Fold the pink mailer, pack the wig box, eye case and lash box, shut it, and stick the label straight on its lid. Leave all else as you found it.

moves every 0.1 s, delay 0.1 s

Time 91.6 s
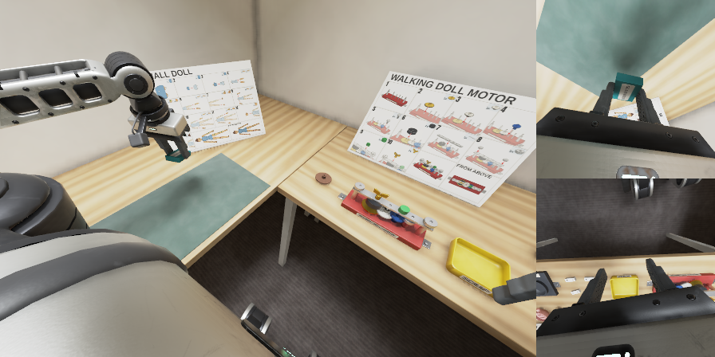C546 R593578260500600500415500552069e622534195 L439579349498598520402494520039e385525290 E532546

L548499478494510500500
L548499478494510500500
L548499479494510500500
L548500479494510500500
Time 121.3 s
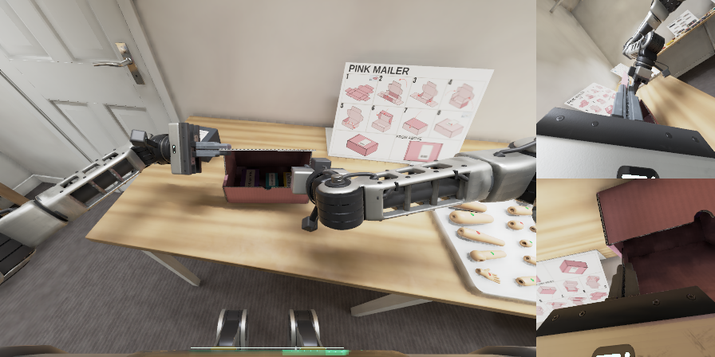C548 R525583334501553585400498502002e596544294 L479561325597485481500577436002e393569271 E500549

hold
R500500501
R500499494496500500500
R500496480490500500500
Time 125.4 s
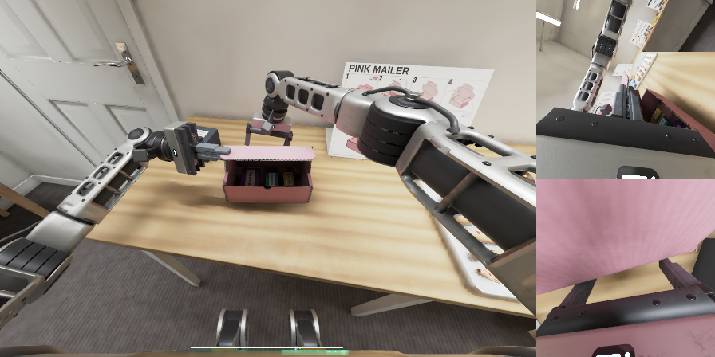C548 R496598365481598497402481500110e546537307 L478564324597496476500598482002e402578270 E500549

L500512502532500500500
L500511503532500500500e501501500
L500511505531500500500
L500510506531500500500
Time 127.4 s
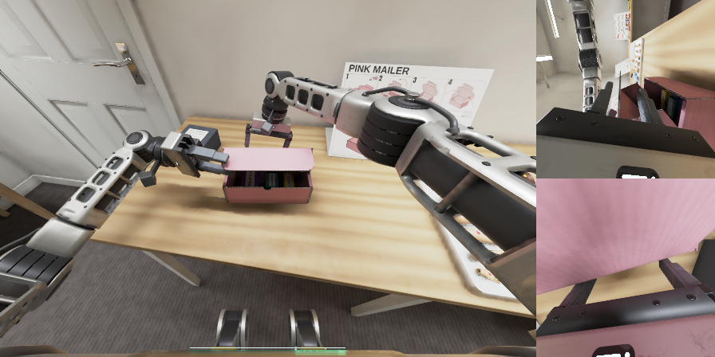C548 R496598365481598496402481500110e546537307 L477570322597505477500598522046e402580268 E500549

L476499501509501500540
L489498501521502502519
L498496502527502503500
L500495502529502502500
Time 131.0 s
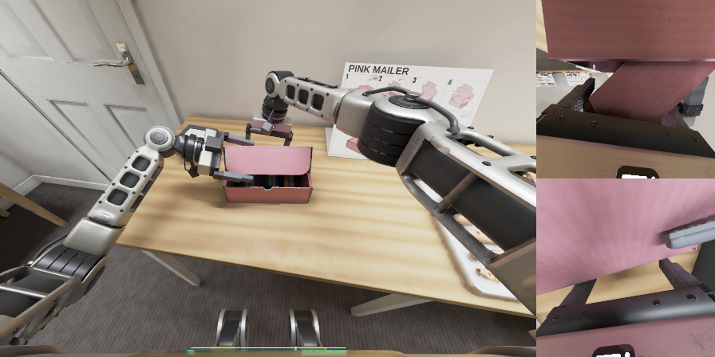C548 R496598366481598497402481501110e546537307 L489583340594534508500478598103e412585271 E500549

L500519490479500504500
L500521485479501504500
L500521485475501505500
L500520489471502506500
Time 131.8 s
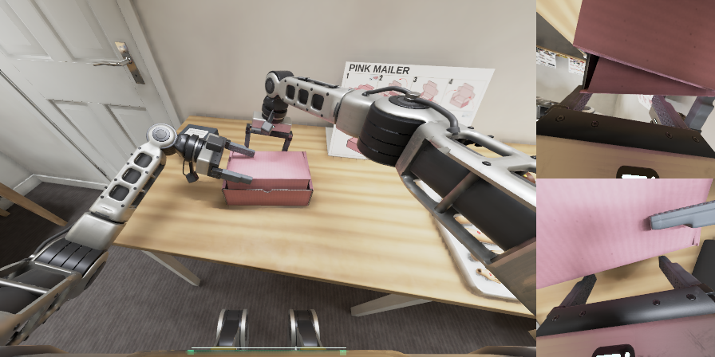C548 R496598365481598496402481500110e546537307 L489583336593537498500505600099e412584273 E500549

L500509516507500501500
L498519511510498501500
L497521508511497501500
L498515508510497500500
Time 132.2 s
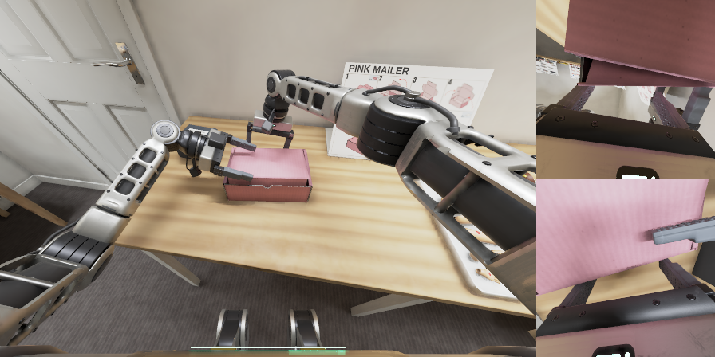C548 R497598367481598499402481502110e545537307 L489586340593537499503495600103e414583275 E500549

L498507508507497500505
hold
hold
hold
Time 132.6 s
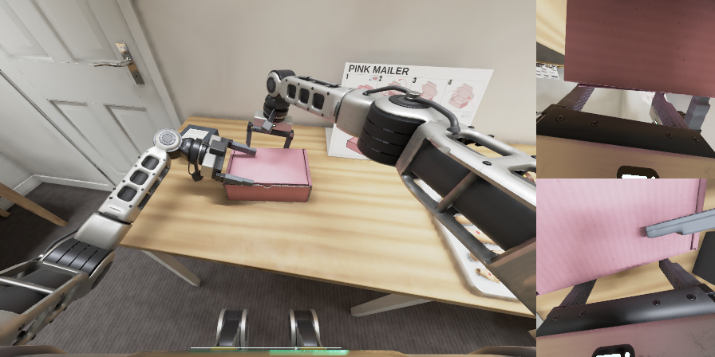C548 R497598368481598499402481503110e546537307 L489588339593536501503490599102e414585273 E500549

hold
R504481496498495500500 L496496509
R513463499498493501460 L494487509505497502490
R521463493501485502460 L492479507
R523475484505477503460 L491479504502498499460
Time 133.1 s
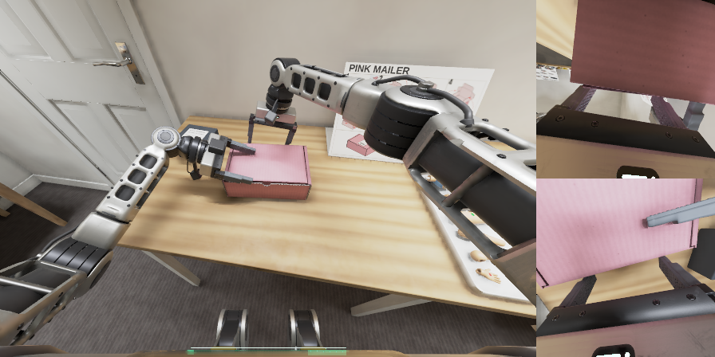C548 R500590368481598499402481500101e549533308 L488586340593538503502488599094e414584273 E500549

R528483483508474503460 L491484496501499499460
R527489480509472504460e555496491 L488485492500500500478
R527492478509471504479 L486488489500500500500e485495493
R527493478509471504500 L485490488
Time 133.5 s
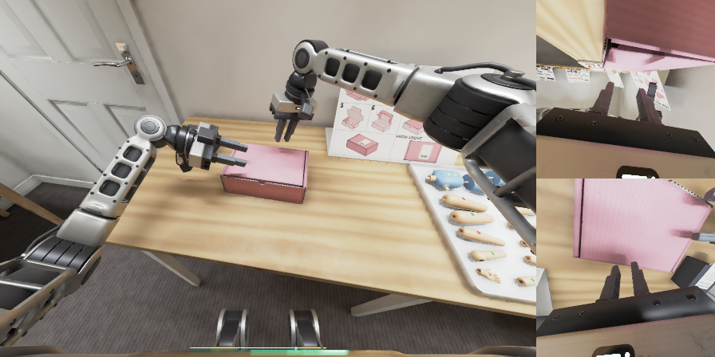C548 R511581361476597502410479463021e572530306 L484578340593537505500486599041e410582273 E500549

R526492478509472504500 L485491487
R526493478509472504500 L485492488
R526493478509472504500 L485491488
R527493478509472504500 L485491488
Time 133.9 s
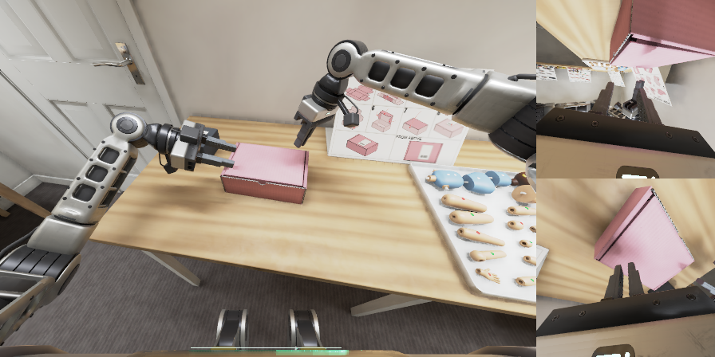C548 R522578351469595504435482426011e591531299 L477574334593537505500486599041e403581269 E500549

R526492478509472504500 L485491487
R526492477509472504500 L485491488
R526492477509472504500 L485492488
R525493478508472504500 L485492488
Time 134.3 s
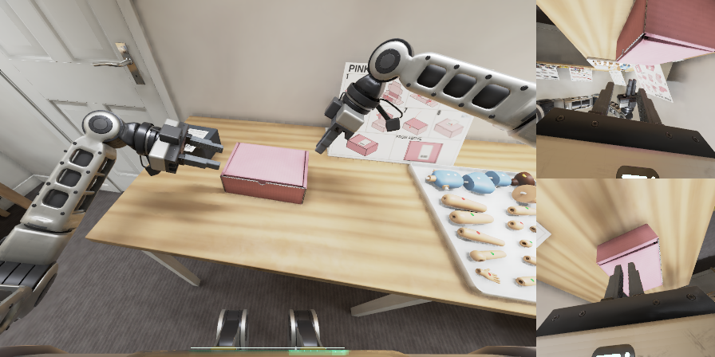C548 R534575342462592503473492404011e605533289 L471570329593537505500486599041e398579264 E500549

R517496486506481503500 L490494492
R507498495
L500500500
hold
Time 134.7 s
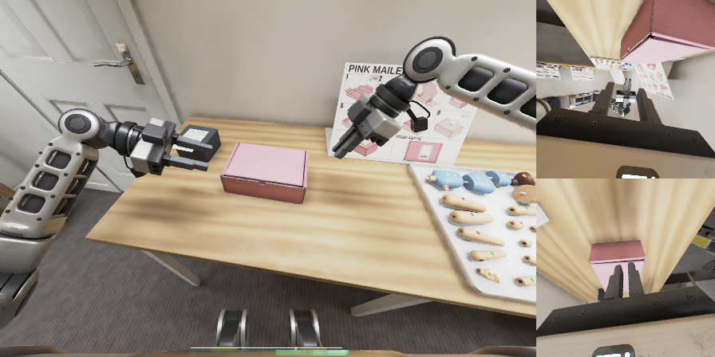C548 R541573335457590501500501400011e612534281 L466568325593537505500486599041e395578261 E500549

hold
L500500501499499499500
L499500505496496498500
L496500510491491496500e503505498
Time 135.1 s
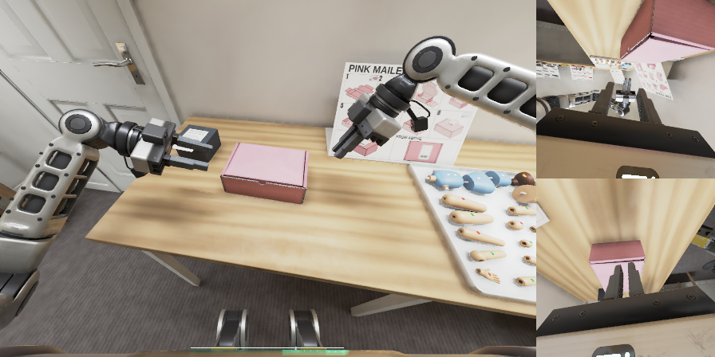C548 R541573335458591500500500400011e612534282 L466568326593536506499487599041e395578261 E500549

L493501516486486493500e506509495
L490502522481482490500e508511493
L486503527476478487500e510512492
L480506529472475483500e511514489
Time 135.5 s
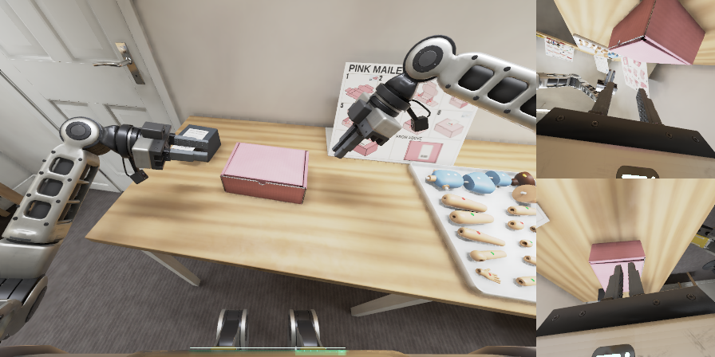C548 R541573335458591500500500400011e612534282 L463568334594528520476513596041e397581259 E500549

L474509530470473480500e512516486
L469514530468472478500e513516485
L465518528468473475500e514515484
L461522524469474473500e514514483
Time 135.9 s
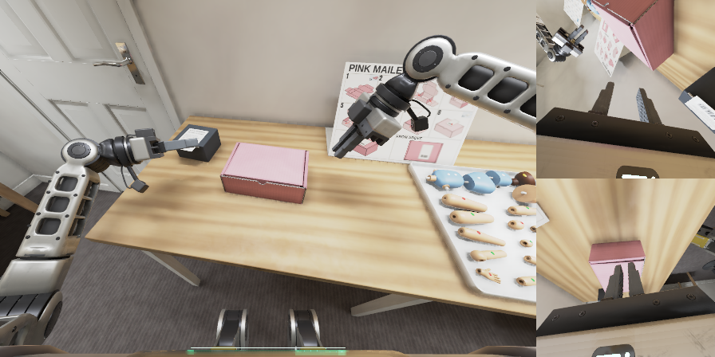C548 R541573335458591500500500400011e612534282 L450573347587515547455563563041e402588253 E500549

L459525519471475473500e514513483
L459526514473476474500e513511483
L462526509477479476500e511509485
L468524505482483480500e510508488
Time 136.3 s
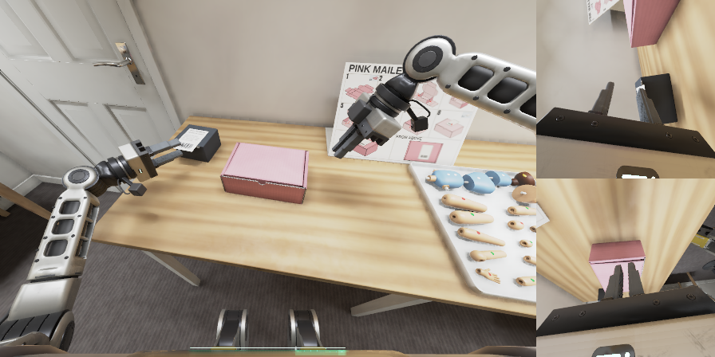C548 R541573335458591500500500400011e612534282 L432584354569508572474596514041e408593246 E500549

L475520503486487484500e508506491
R500500500 L483513501491491489500
L491507500496495495500
hold
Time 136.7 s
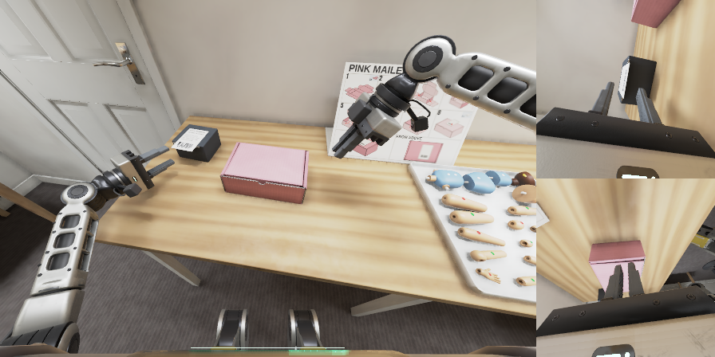C548 R541573335458591500500500400011e612534282 L423591355557508581495600493041e412596242 E500549

hold
L500499500500500500500
hold
R498500505500501500500 L504500506500500500490
R494500518500506500500e490496512 L513501520
R492500530500511500500e485494517 L518502528500500500481
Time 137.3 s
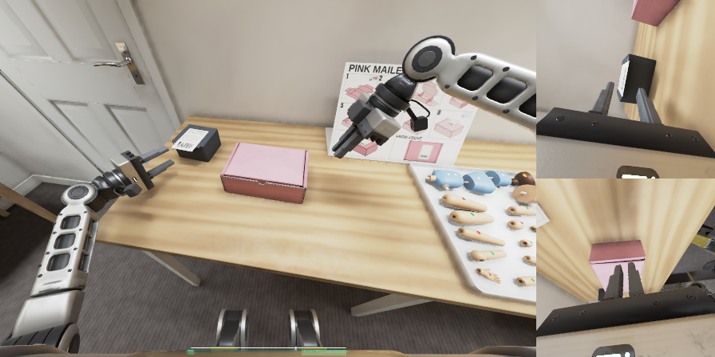C548 R541573336458591501499500400011e611534282 L423591356557509582495600493039e412596243 E500549

R491500534500512500500 L517501525
R492500528500510500500 L512500517
R495500515500506500500 L505500508
hold
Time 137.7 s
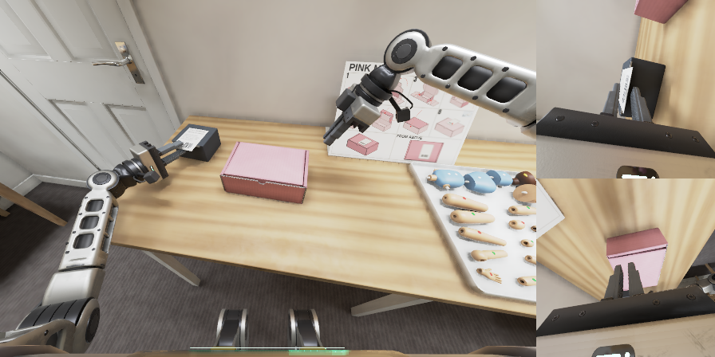C548 R537572349458591506483499401011e604532289 L430591366557508582495600493020e415595252 E500549

hold
L500500500500500500480
hold
hold
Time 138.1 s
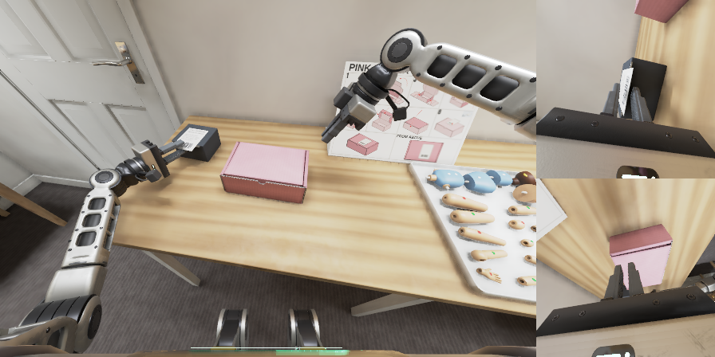C548 R537572350458591507482500402011e604532290 L430591367557509582495600493019e415595252 E500549

hold
hold
hold
Le495496498
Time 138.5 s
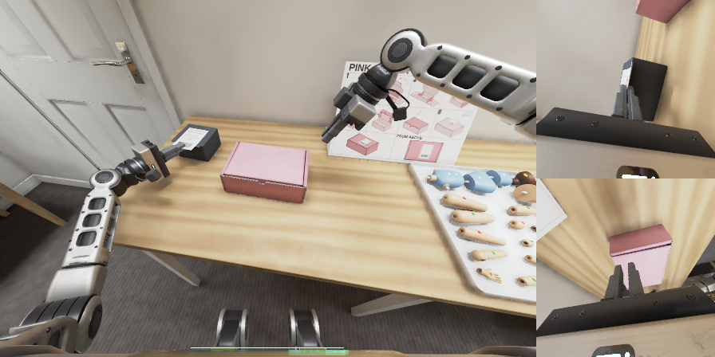C548 R537572350458591508482500402011e604532290 L430591367557508582496600493000e415595252 E500549

Le483491495
Le473487494
Le470485494
Le472483496
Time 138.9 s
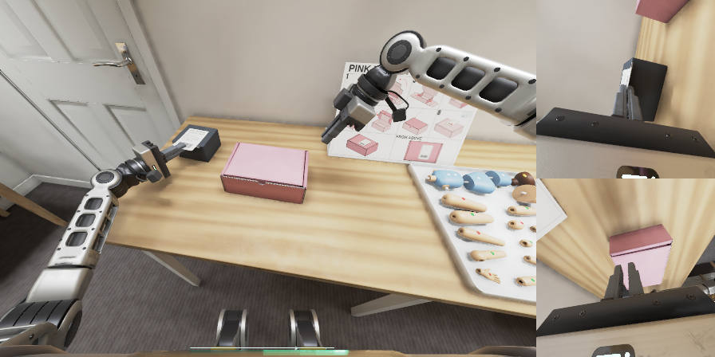C548 R537573350458591507482500402011e604532290 L430591367557508582496600493000e409592251 E500549

L499501499e474482497
Le476482499
L499500499499500501500e478482499
L497493494e479483495
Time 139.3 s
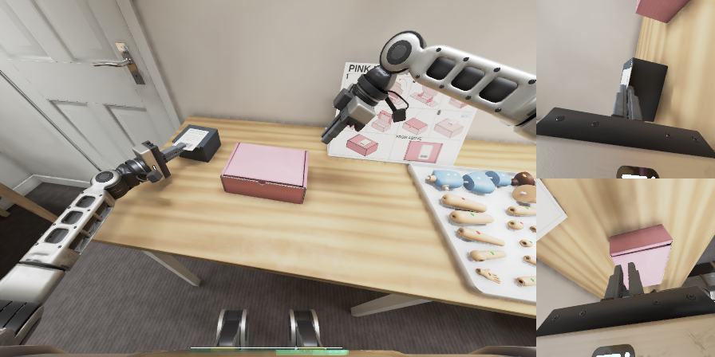C548 R537573350458591507482500402011e604532290 L430592367557508582496600493000e398585250 E500549

L495482488e478483489
L497471480e475479482
L501466474500499500500e473473478
L517473475e476473482
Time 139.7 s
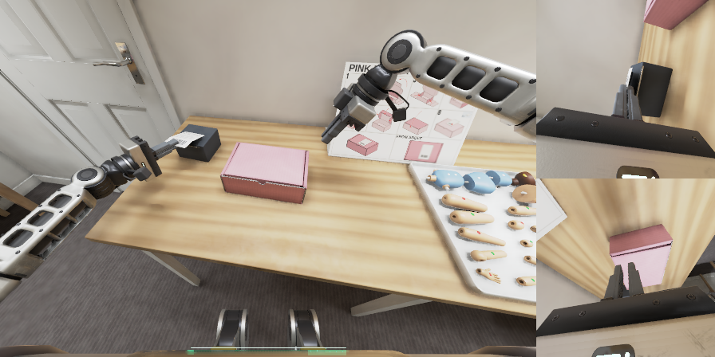C548 R537573350458591507482500402011e604532290 L429582360556509582495600492000e388577245 E500549

L535485479500499500500
L542493484500499500500
L539495487501499500500
L537497488501498500500e491473522
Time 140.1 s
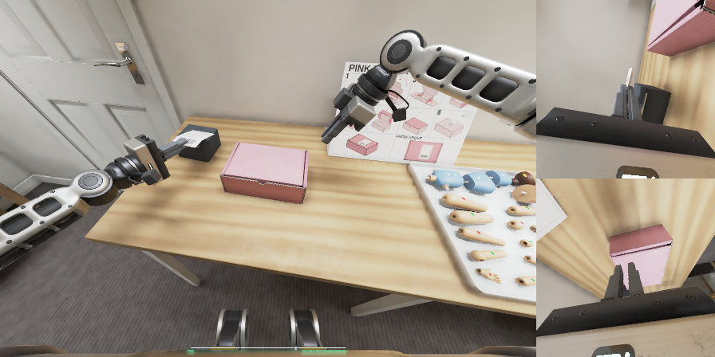C548 R537573350458591507482500402011e604532290 L443576352555509583495600492000e379564243 E500549

L540498487500498499500e499485523
L545500485499498500500
L548500485500498501500
L549500486
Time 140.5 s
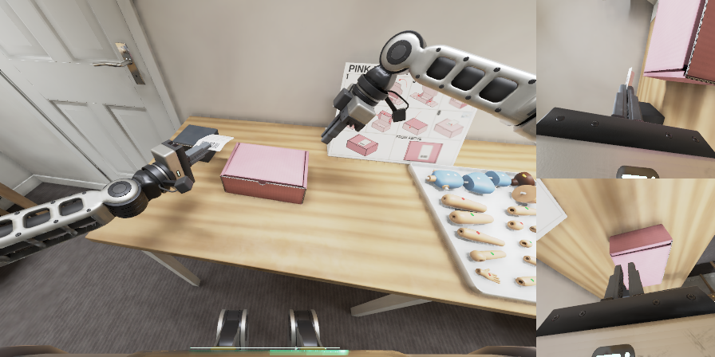C548 R537573350458591508482500402011e604532290 L462576346552509585496600492000e378557253 E500549

L549500488
L550501490500499500500
L551502492
L550503493
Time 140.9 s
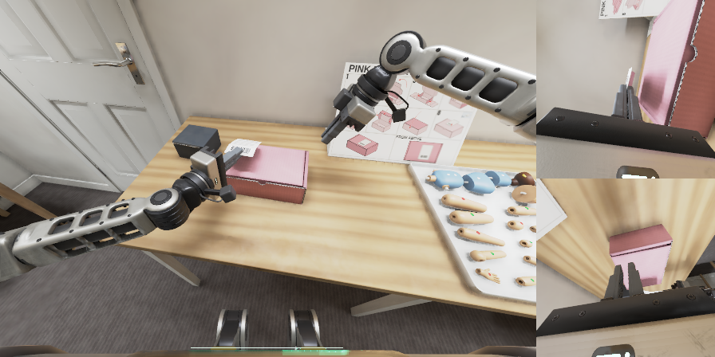C548 R537573350458591507482500402011e604532290 L483576341550509586495600492000e387566265 E500549

L545508494
L536511495
L520508497
L506503499
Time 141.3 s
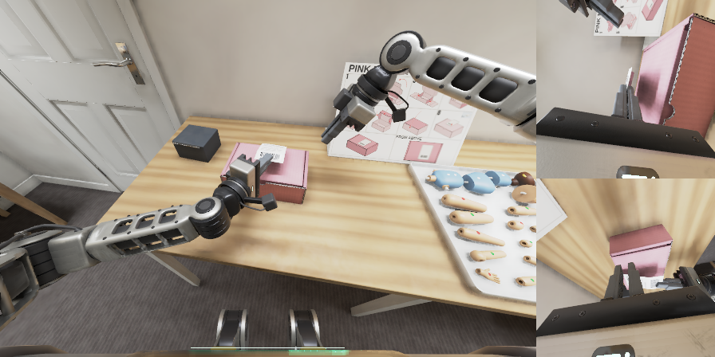C548 R537573350458591507482500402011e604532290 L501579339550509586495600492000e403577273 E500549

hold
hold
R481506504499500492500 L500505500
R461511508497500484500 L501510500
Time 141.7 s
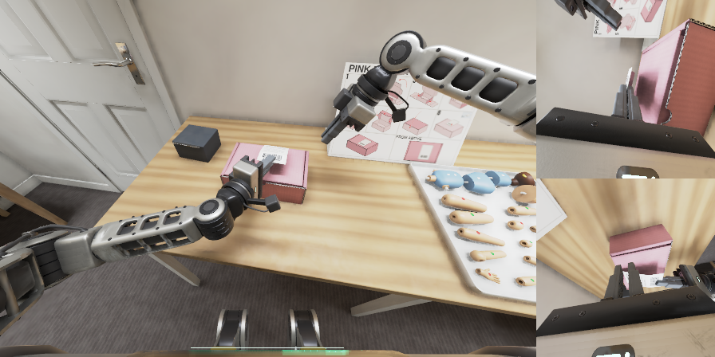C548 R536573350459591507481500402011e604532290 L502580339550509586495600492000e404578273 E500549

R451512510496500481500 L500513499
R454512509497500481500 L500512497
R456517508498500482500 L500512496
R458522508498500484500 L499510497
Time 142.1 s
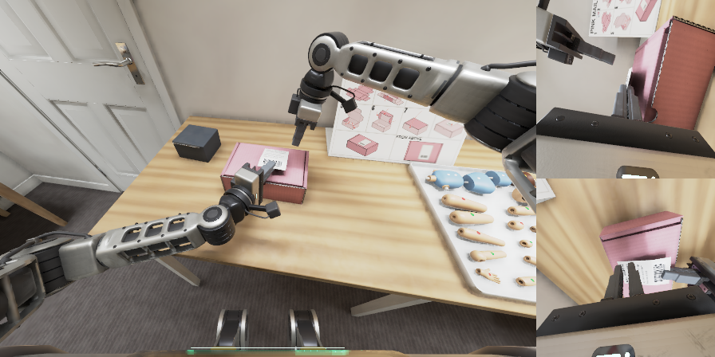C548 R516579354486599502482500402011e581529303 L502585338550509586495600492000e405580271 E500549

R471527506498500489500 L499507498
R485528503499500495500
R495522501
R499515500
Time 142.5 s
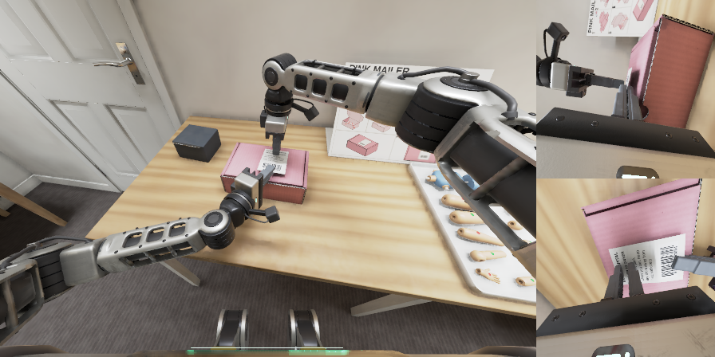C548 R505590356500600499481499402011e559532308 L502587337550509586496600492000e405581269 E500549

R500507500
L501499500500500500514
L501497500
L500495499
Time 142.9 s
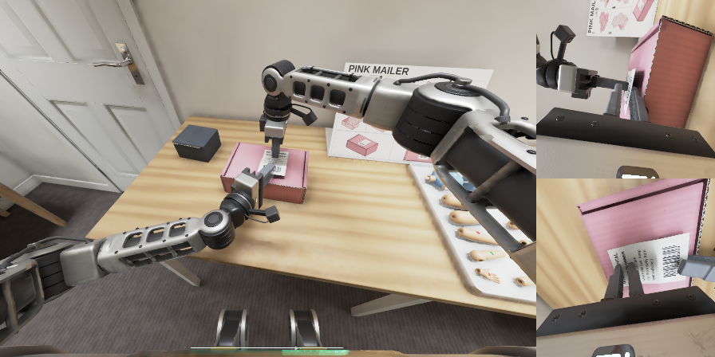C548 R505592356500600500482500402010e559533308 L502587337550509586496600492015e405581270 E500549

L498495489
L494497479
L489496473496500502500
R500503500500499500520 L486495473492500504500
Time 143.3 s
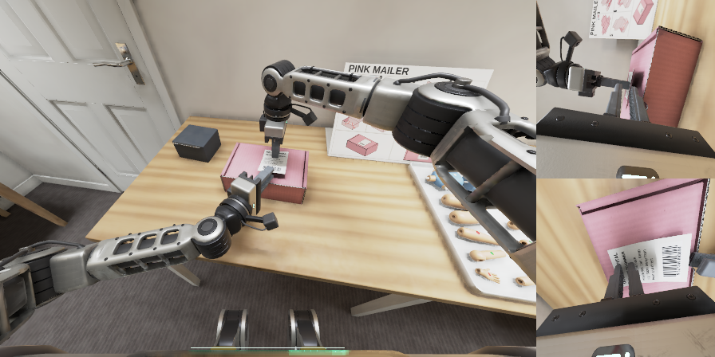C548 R505592356500600500481500402010e558533308 L500585331550510586495600491015e403581268 E500549

R500498499 L490497484494500504500
R500492495499500500500e504492500 L497500495
R496491477e514491499 L500500500
R493495461
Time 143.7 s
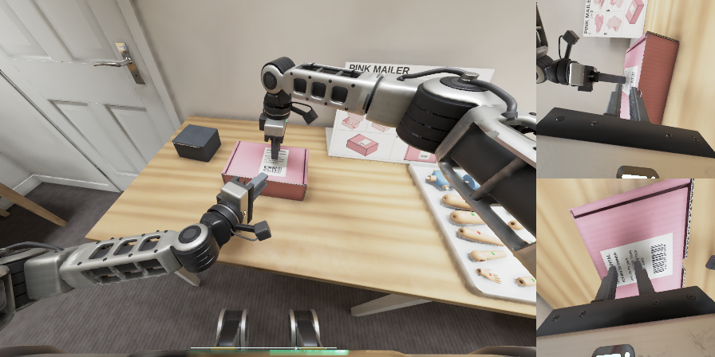C548 R505589354500600500482500402030e559532308 L497584325549518585491598484015e399578266 E500549

R494503466
R497509481
R499511492
R500509498
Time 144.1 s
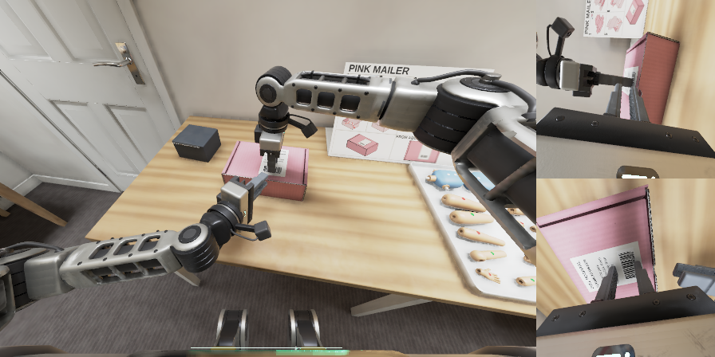C548 R503591342500600500482500402030e565532307 L497584325549518585491598485015e399578266 E500549

hold
R500505500
hold
hold
R500489500499500500530 L502486514504501497540
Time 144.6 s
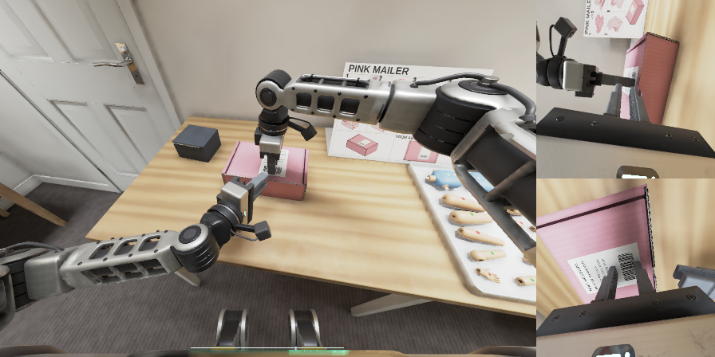C548 R502592342500600501482501402030e566533307 L497584325549518585491598485015e399578266 E500549

R501474500499500500540 L501472527507502495540
R508466499500500502540 L487474529505505497535
R515471494500499502540e520485496 L470481528502506499500
R521479487500497503524e530488493 L456489537499504501500
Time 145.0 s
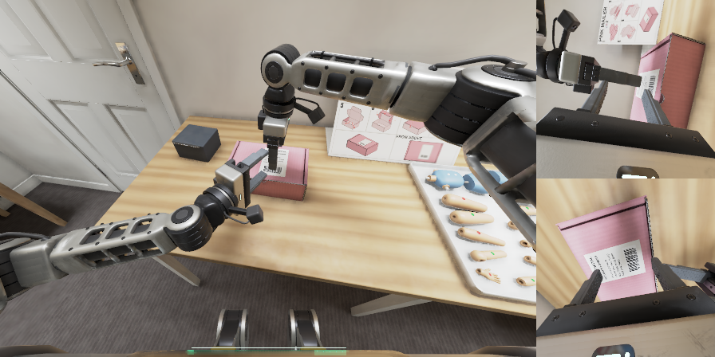C548 R505581342498600499481499402104e567528307 L493575333555509583495600493060e396574268 E500549

R530481495502499505500 L462489526499508500540e469459493
R533484494501500505500 L461491520499509501540e471458490
R532485494501500505500 L460493517499511501521e476465485
R530485495501500504500 L460495514499512501500
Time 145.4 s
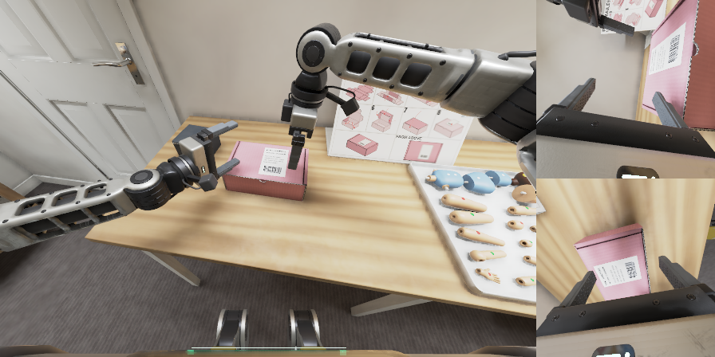C548 R518573339492600501482500402110e582525303 L476571344565510575493599492110e382557265 E500549

R530486495501500504500 L461498512498513501500
R530486494501500505500 L460500511498513502500
R530487494500500505500 L459499510498513502500e501513489
R521491496 L472498506499509501500
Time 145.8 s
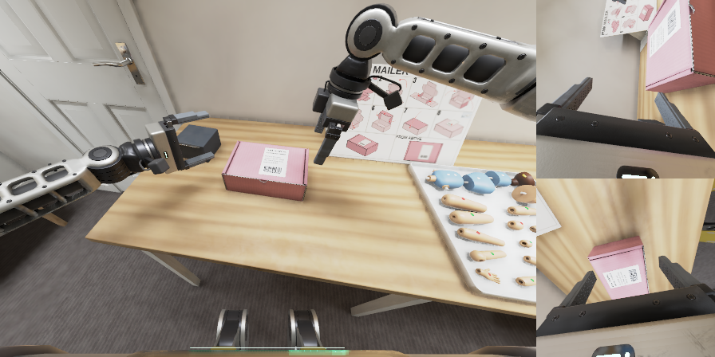C548 R531567337484599504482501402110e596524295 L459569350578514561489599492110e378554256 E500549

L490500502500504500500
hold
R500500500500500500500
hold
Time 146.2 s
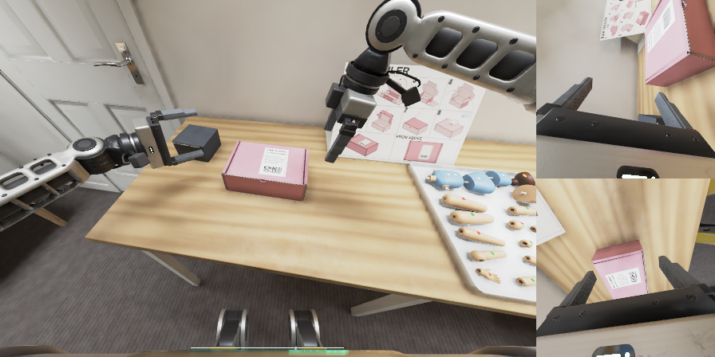C548 R535565336483599503482500402110e601524292 L454569351582514556489599492110e378557255 E500549

hold
L500500500
hold
hold
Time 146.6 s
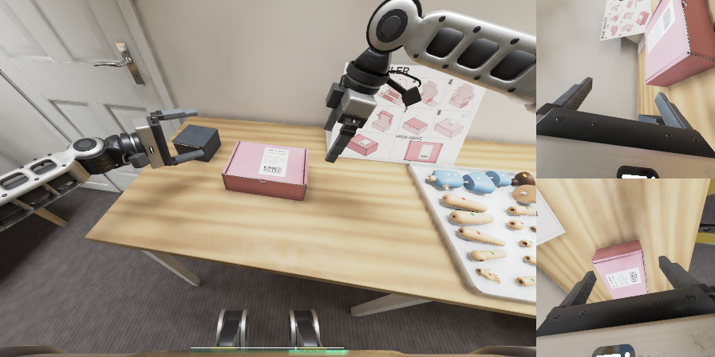C548 R535565336483598503482500402110e601524292 L454569351582514556488599492110e378557255 E500549

hold
hold
hold
hold
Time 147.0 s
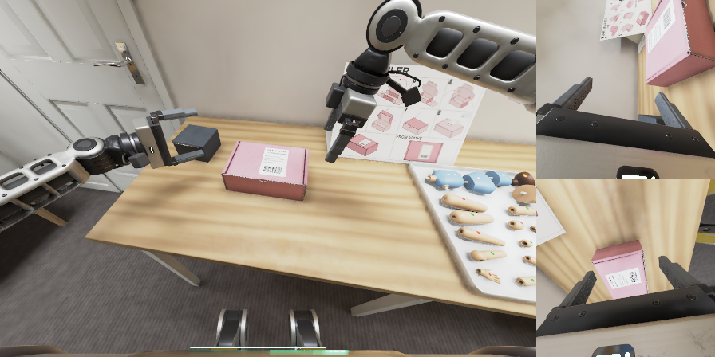C548 R535565336483598503482500402110e601524292 L454569351582514556488599492110e378557255 E500549

done
